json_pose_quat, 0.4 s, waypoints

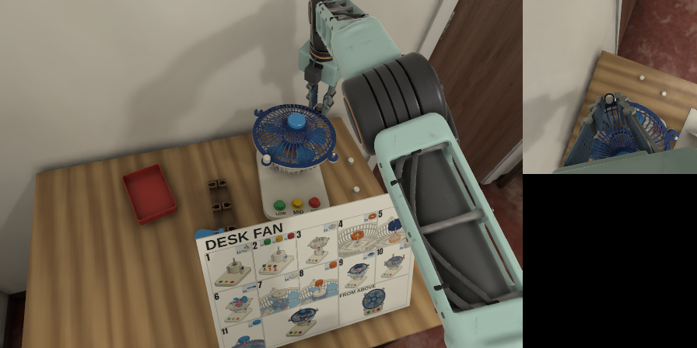R 750 -76 173, 13 -16 -98, -78 -63 0, 26. Base. Camera 124 242 807, 56 -16 -81, -21 -98 4
{"arm": {"position": [0.750, -0.076, 0.173], "rotation": [0.045, 0.898, -0.427, 0.095], "gripper": 0.026}, "base": [0.000, 0.000, 0.000]}

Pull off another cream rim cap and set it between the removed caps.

{"arm": {"position": [0.750, -0.075, 0.171], "rotation": [0.045, 0.898, -0.427, 0.094], "gripper": 0.000}}
